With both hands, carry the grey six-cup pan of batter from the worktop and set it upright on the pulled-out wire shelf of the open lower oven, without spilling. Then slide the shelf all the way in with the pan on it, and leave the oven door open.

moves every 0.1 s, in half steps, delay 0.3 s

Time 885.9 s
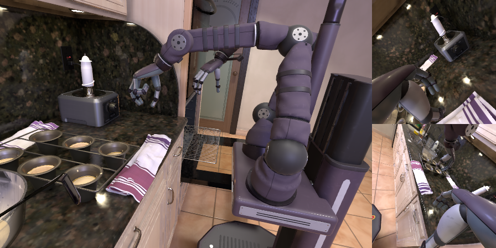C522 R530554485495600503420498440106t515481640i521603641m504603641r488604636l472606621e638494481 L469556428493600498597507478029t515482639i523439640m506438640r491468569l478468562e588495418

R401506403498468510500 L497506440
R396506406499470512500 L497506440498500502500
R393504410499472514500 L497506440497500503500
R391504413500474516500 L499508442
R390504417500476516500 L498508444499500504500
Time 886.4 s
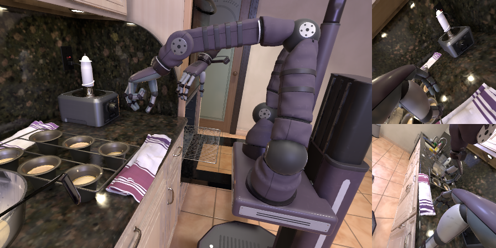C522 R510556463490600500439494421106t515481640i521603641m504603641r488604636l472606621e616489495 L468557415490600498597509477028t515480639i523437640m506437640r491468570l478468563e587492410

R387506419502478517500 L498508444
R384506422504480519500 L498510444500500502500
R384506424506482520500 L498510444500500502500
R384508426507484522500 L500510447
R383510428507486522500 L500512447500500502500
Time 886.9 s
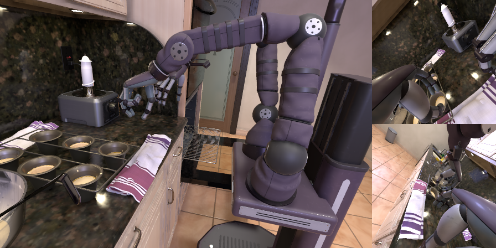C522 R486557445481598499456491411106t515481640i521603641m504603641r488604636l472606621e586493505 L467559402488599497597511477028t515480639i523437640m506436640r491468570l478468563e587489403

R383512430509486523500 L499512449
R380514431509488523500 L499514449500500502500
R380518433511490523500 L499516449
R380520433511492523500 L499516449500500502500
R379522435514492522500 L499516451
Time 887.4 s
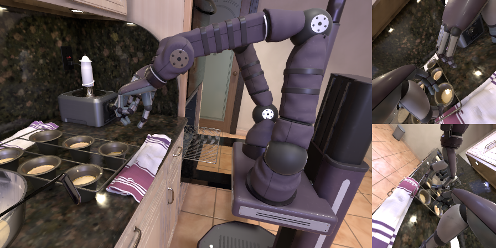C522 R461559429467594502469491406106t515481640i521603641m504603641r487604636l472606621e560501500 L466562391487599497597512477028t515480639i523437640m506436640r491468570l478468563e585488396

R379526435514494522500 L499518452500502502500
R381532438514494522500 L501522453
R383538438512496519500 L500522455498500502500
R390542442511498517500 L502522457
R401544449509500514500 L500520463
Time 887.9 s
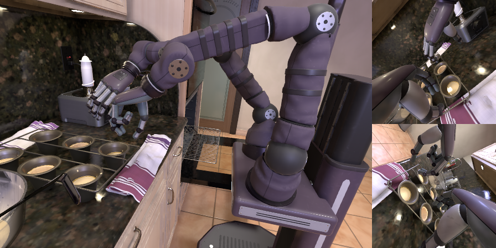C522 R434563414454588507476495403106t515481640i521603641m504603641r487604636l472606621e539513484 L465566380486599497596513477028t515480639i523437640m506436640r491468570l478468563e583486387

R423540462508500512500 L500518471
R446532475 L500512482
R470520489 L502506490
R486508499
hold
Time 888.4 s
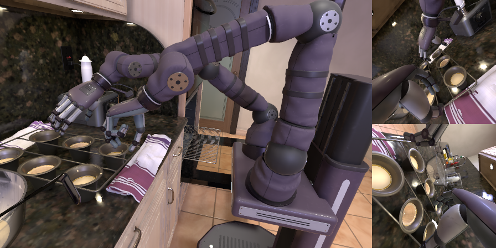C522 R413572402445583512478500402106t515481640i521603641m504603641r487604636l472606621e526530466 L465571371485599496596514477028t515480639i523437640m506436640r491468570l478468563e580486382

hold
hold
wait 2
R503496503 L503496503
L505496503
R505496503
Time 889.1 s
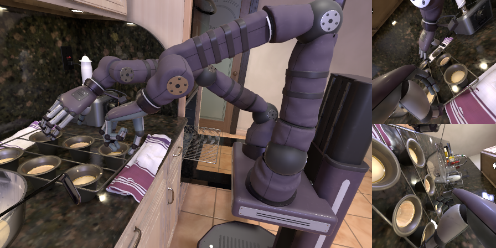C522 R410574401444582513478500402106t515481640i521603641m504603641r488604636l472606621e525532464 L465572370485599496596514477028t515480639i523437640m506436640r491468570l478468563e580486382

hold
R503498503
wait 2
R499506504 L502502502
R493516505 L502508502
R486532509 L501520504500502500500
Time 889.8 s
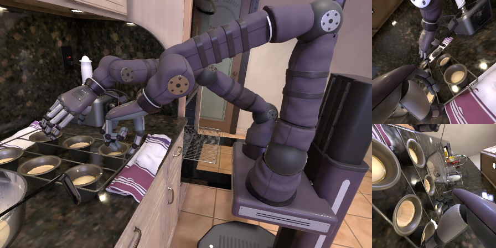C522 R410574402444582513478500402106t515481640i521603641m504603641r488604636l472606621e525531465 L465571371485599496596514477028t515480639i523437640m506436640r491468570l478468563e580486382

R481544510500502500500 L501528504
R479550512 L502532502
R477554509 L502534502
R480548508 L503530503
R486536507 L504524501
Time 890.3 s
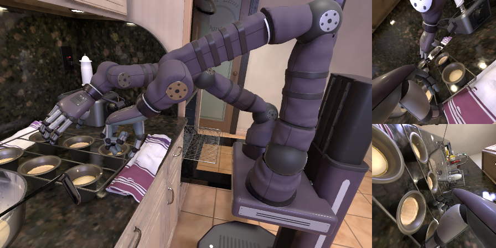C522 R407580403445582513477500403106t515481640i521603641m504603641r487604636l472606621e524534464 L465575371485599496596513476028t515480639i523437640m506436640r491468570l478468563e579486381

R493520505 L503512503
hold
hold
R504500501
L502498500
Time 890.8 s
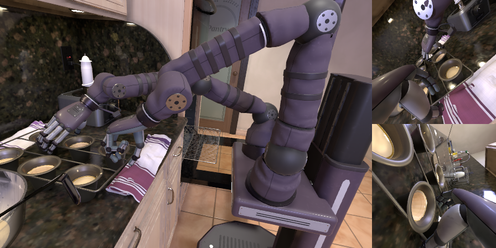C522 R403588404444582513477500403106t515481640i521603641m504603641r488604636l472606621e521541463 L465581371485599496596513476028t515480639i523437640m506436640r491468570l478468563e576486378

Rt500501500m500499500r500499500l500499500
Rt500505500i500496500m500495500r500495500l500495500
R504500501
R504502501t500505500i500496500m500495500r500495500l500496499
Rt500505500i500496500m500495500r500495500l500496500
R502498502t500505500i500496500m500495500r500495500l500495500
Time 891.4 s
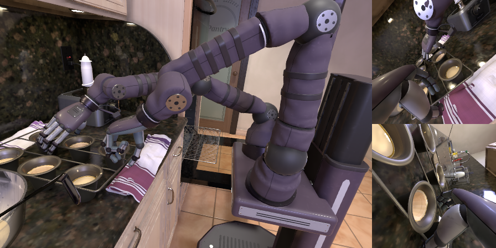C522 R403589404444582513477500403100t515485640i521600641m504600641r488601636l472602621e521541463 L465581371485599496596513476028t515480639i523437640m506436640r491468570l478468563e576486378

Rt500504500i500496500m500495500r500495500l500495500
Rt500504500i500496500m500495500r500495500l500495500
Rt500504500i500496500m500495500r499500500l500495500
Rt500504500i500496500m500495500r500501500l500495500
Rt500499500i500495500m500495500l500495500
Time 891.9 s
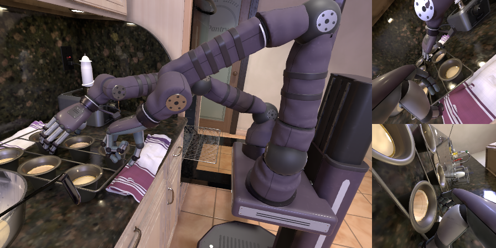C522 R403589404444582513477500403086t515492640i521594641m504593641r488594636l472595621e521541463 L465581371485599496596513476028t515480639i523437640m506436640r491468570l478468563e576486378

Rm500495500l500495500
Ri500495500m500495500l500495500
Ri500495500m500495500l500495500
Ri500495500m500495500l500495500
Ri500495500m500495500l500495500
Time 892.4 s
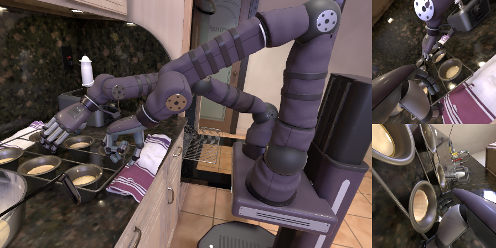C522 R403589404444582513477500403078t515493640i521588641m504585641r488595636l472587621e521541463 L465581371485599496596513476028t515480639i523437640m506436640r491468570l478468563e576486378

Ri500495500m500501500l500495500
Ri500495500m500501500l500495500
Rt500501500i500499500m500499500l500498500
Rt500516501i500492499m500493499r500498500
Rt501531500i500485497m500490498r500496500 Lt500499500i500501500
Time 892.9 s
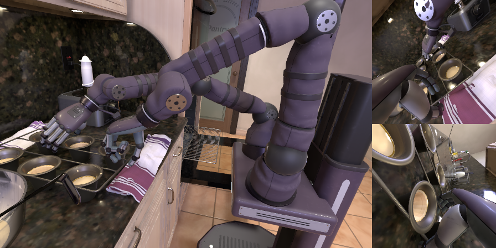C522 R403589404445582513477500403073t515493640i521580641m504581641r488595636l472579621e521541463 L465581371485599496596513476028t515480639i523437640m506436640r491468570l478468563e576486378

Rt501539498i499480496m500489497r500494500 L503506503t500495500i500505500m500504500
Ri499481496r500494500 L503518503
Rt501537496i499478496m500488498r500493500l500496500 L505524503i500505500m500504500
Rt501536496i499478496 L503522503t500497500i500505500m500504500
Rm500490498r501492500 L503514503t500497500i500505500m500504500
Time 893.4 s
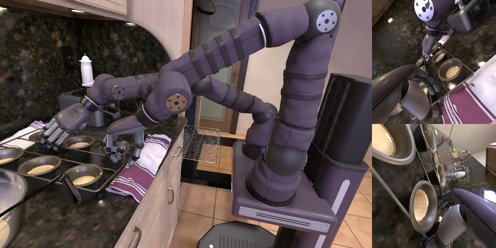C522 R403589404445582514477501403060t516501640i521577639m505575640r487594636l472577621e521541463 L465582371485599496596513476023t515477639i523440641m506438640r491468570l478468563e576486378

Lt500497500i500505500m500504500
Lt499496500i500505500m500504500
Lt499496500i500505500m500504500
Lt500496500i500500499m501504500
Lt500496500i500499499m501500500
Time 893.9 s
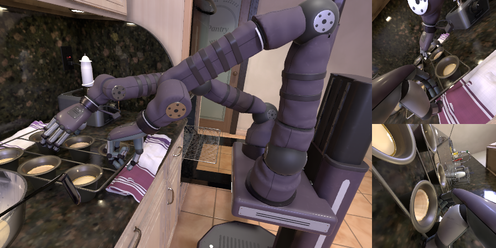C522 R403590404444582514477501403058t516502639i521576639m505573640r488593636l472574621e521541463 L465586372485599496596513476012t516472639i524447641m506445640r491468570l478468563e574487376

Lt500496500m500499500
Lt500496500
Lt500496500
Lt500499500
Lt500498499i499502499m500503499r500500499l500500499
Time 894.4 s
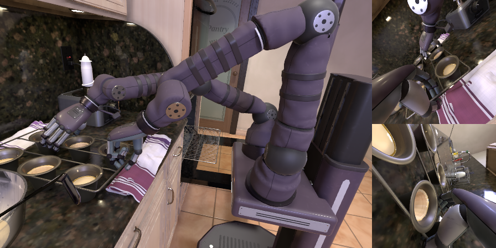C522 R403589404444582514477501403058t516502639i521576639m505573640r488593636l472574621e521541463 L465586372485599496596513476005t515466639i524447640m506446641r491468570l478468563e574487376

Lt501493497i499505498m500505497r500500496l500500497
R504492501 L504494501t501487495i498507497m500508496
R504488501 L504490501r500500496l500500497
R504480501 L504480501r500499496l500499497
R503470503 L503472503i499506498l500499497
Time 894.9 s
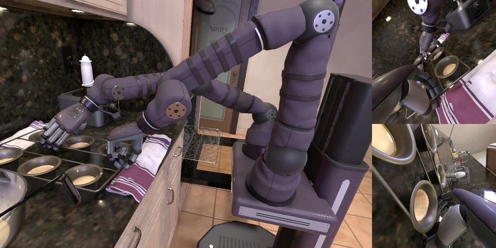C522 R403589404444582514477501403058t516502639i521576639m505573640r488593636l472574621e521541463 L465586372485599496596513476000t515462638i523448640m506447640r491468568l478468561e574487376

R503460503t499535496 L503462503t501491497r500499497l500499497
R503452503 L503456503r500499497l500499497
R504450501 L504454501i499505498r500499497l500499497
R506450501495500503500 L504458501r500499497l500499497
R504458501493500503500 L504466501m499505498r500499497
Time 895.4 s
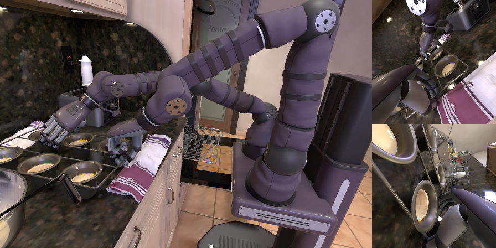C522 R403586404445582515477502403058t515502639i521576639m505574640r488594636l472574621e521541460 L465582372485599496596513476000t515459637i523450639m506449639r491466562l478467557e577486378

R504468501 L502474500r500499498l499499498
Rt502534496 Lt501491497r500498499l499499499
R504488501493498503500 Ll499499499
hold
Ri499480497
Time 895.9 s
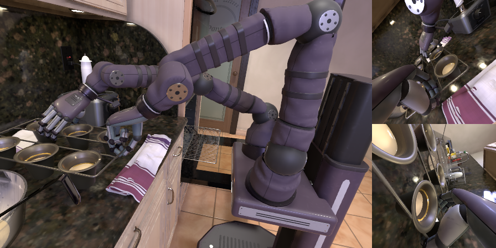C522 R403578404445582514477501403058t515502639i521576639m505574640r488594636l472574621e522540459 L465575372485599496596513476000t515459637i523450639m506450639r491465558l477465553e579486381

hold
hold
Rt501533497i499478496r500492499
hold
R504490499
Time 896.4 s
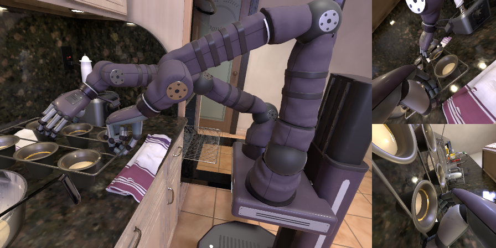C522 R403578404444582514477501403058t516503639i522577640m505574640r488594636l472574621e522540460 L465575372485599496596513476000t515459638i523451639m506450639r491463558l477465552e579486381

hold
hold
Li499505498
hold
hold
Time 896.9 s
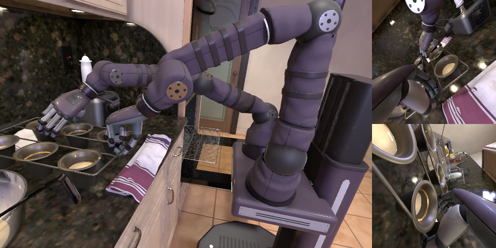C522 R403578404444582514477501403058t516503639i522577640m505574640r488594636l472574621e522540459 L465575371485599496596513476000t515459638i523451639m506450639r491463558l477465552e579486381

hold
Le492502519
Le488502536
L504494501e482504553
Lt501490497e478506559
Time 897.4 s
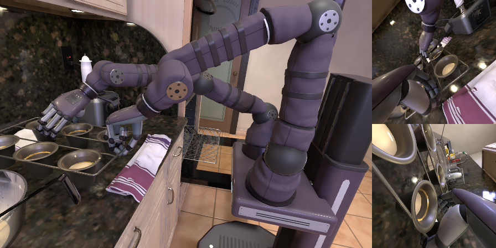C522 R403578404444582514477501403058t516503639i522577640m505574640r488594636l472574621e522540459 L465575371485599496596513476000t515460638i523451639m506450639r491463558l477465552e579486381

Le475508564
Le472512569
Rt502534496i498478496m499490497 Lm500505498e468516575
R506488501 L503492503e473518566
R510480502 L508482502t502490496e488512544
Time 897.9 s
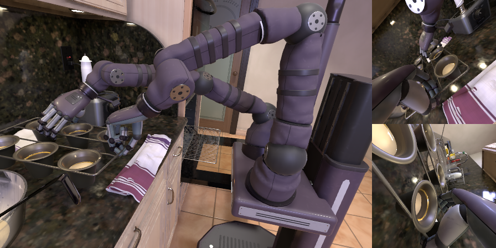C522 R403578404444582514477501403058t516503639i522577640m505574640r488594636l472574621e522540459 L465574371485599496596513476000t515459638i523451639m506450639r491463558l477465552e576487391

R519462504496502501500 L515468499502502500500t502489496i499506498e505506522
R532442505496506501500 L526448496502506500500e522500511
R553422510495512503500e534424541 L537430490500512500500e534496502
R574406517493518503500e553398553 L551412483500520500500e543494491
R595402526493526503500e576380554 L559408477500526500500e544490477
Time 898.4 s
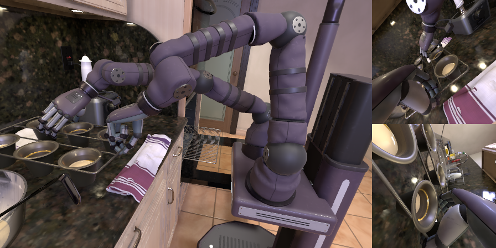C522 R405575404445582514476501403058t516503639i521577640m505574640r488594636l472574621e524536461 L466572371485599497596514475000t515459638i523451640m506451640r491463558l477465552e575490404

R608406531494532501500e592376546 L564410472500532500500
R616414533496536501500e603382532 L563418467500536500500m500505497
R620422534496538501500 L559426466500538500500
R623428534496540501500 L555432467500540500500
R626434533495542503500 L552438469500540498500t501489496
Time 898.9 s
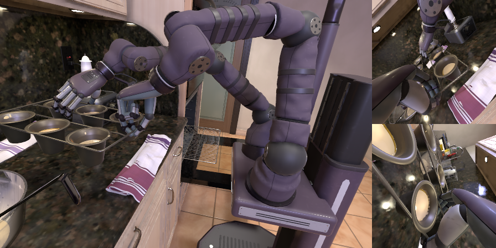C522 R422557409447582523461500408058t516503639i521577640m505574640r488594636l472574621e540512471 L477554367484599499590514460000t515459638i523451640m506451639r491463558l477465552e584488399

R628438533495542503500 L549444472500542498500
R629440530498542502500 L547448476500542498500e491494461
R631444530498544502500 L545452482500544500500e480496471
R631446528498544502500 L542454485500544500500e474498478
R631450528497544503500 L541458491500544498500e478498472
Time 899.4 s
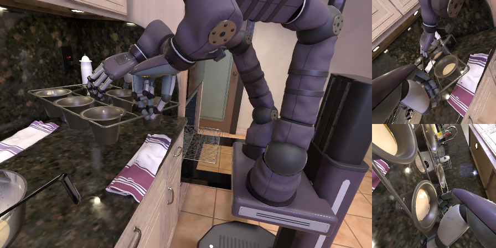C522 R448544417456582537435500424058t516503639i521577640m505574640r488594635l472574621e565494474 L488541360484599504574514435000t515459638i523452640m506451639r491463558l477465552e587487389

R631452526497542503500 L540460495500542498500
R633456527498542502500 L539462501500542498500
R633456527500542502500 L539464507500542500500
R635458529500542502500 L540466515500542500500
R635460531499542504500t502533497i499479497r501492499 L540468523500542500500
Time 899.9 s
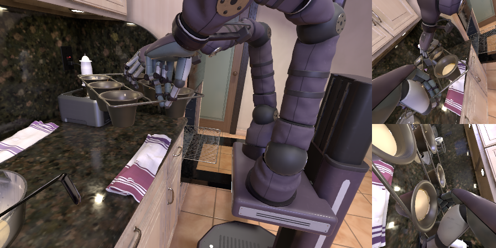C522 R474536423469583547416500445058t516503639i521577640m505574640r488594635l472574621e579489478 L496533357486599508553514416000t515459638i523452640m506451639r491463558l477465552e584486385

R634464535499542504500 L540470532500540498500
R633466537502540502500 L540470540500540498500
R630466542502540502500i498477496 L544472551500538498500
R630468548502538502500 L545474562500536500500
R626470560502536502500 L546476576500534500500e529502517
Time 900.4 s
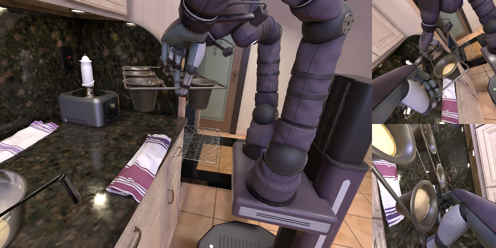C522 R506529431487583554403500476058t516503639i522578640m505574640r488594635l472574621e594487485 L505525361490599512522514403000t515459638i523451640m506451639r491463558l477465552e585486380

R622474569502534502500 L545480588500534500500e536502523
R613476581502532502500 L546482603500530500500e540504530
R602478593502528502500 L546484613500526498500e542506538
R590480607502522502500 L545486625500520498500e545510543
R578482616502518502500 L544488631500516498500
